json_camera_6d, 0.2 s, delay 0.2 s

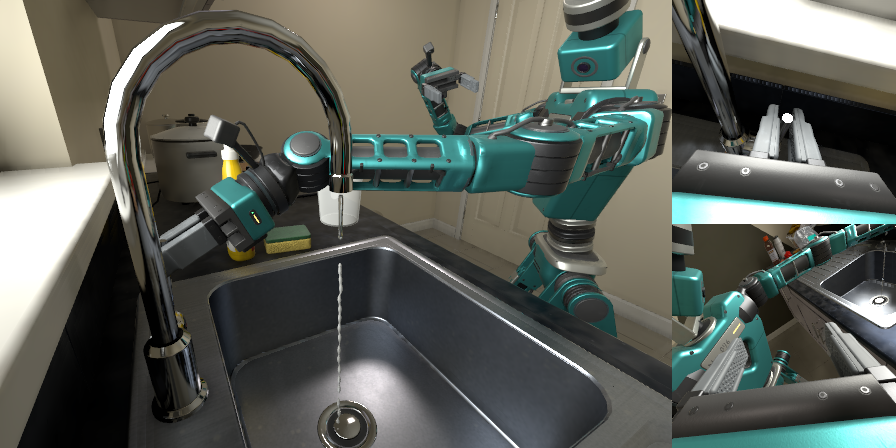R 322 -354 854, 22 61 -76, -95 30 -4, 94. L -193 41 342, -76 58 -31, -55 -29 79, 16. Camera 1208, 0 -93 -37
{"right": {"position": [0.322, -0.354, 0.854], "rotation": [-0.201, -0.733, -0.649, -0.954, 0.298, -0.041], "gripper": 0.094}, "left": {"position": [-0.193, 0.041, 0.342], "rotation": [-0.362, -0.765, -0.533, -0.546, -0.289, 0.786], "gripper": 0.016}}

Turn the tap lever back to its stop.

{"right": {"position": [0.321, -0.354, 0.854], "rotation": [-0.202, -0.733, -0.649, -0.953, 0.299, -0.041], "gripper": 0.094}, "left": {"position": [-0.208, 0.046, 0.336], "rotation": [-0.363, -0.765, -0.532, -0.546, -0.288, 0.787], "gripper": 0.010}}
